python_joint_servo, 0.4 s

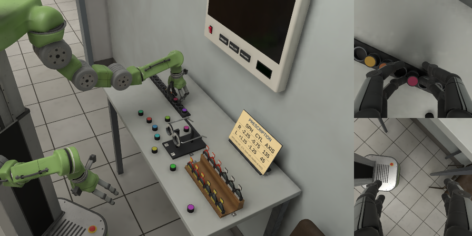R joints -15 -37 67 88 142 143 139, 384 -41 105, 4 31 -95, 99 12 9, 126, tips 18 -74 147, 18 74 147, -18 74 147, -18 -74 147. L joints 60 33 23 40 33 -108 142, 365 714 31, 3 12 -99, 98 -22 0, 36, tips 18 26 146, 18 -26 147, -18 -20 144, -18 20 144. Torso joints 705. Base. Camera 945 -613 1100, -31 70 -64, 91 42 3
right.servo_j([-0.259, -0.637, 1.168, 1.542, 2.477, 2.492, 2.421])
right.gripper.move(0.126)
right.move_thumb(0.018, -0.074, 0.147)
right.move_index(0.018, 0.074, 0.147)
right.move_middle(-0.018, 0.074, 0.147)
right.move_ring(-0.018, -0.074, 0.147)
left.servo_j([1.052, 0.580, 0.399, 0.696, 0.573, -1.892, 2.474])
left.gripper.move(0.036)
left.move_thumb(0.018, 0.026, 0.146)
left.move_index(0.018, -0.026, 0.147)
left.move_middle(-0.018, -0.020, 0.144)
left.move_ring(-0.018, 0.020, 0.144)
torso.move(0.705)
base.move(0.000, 0.000, 0.000)

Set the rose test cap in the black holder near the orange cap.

right.servo_j([-0.257, -0.639, 1.168, 1.543, 2.478, 2.492, 2.419])
left.servo_j([1.036, 0.479, 0.542, 0.770, 0.642, -2.034, 2.542])
left.move_middle(-0.018, -0.025, 0.146)
left.move_ring(-0.018, 0.025, 0.146)
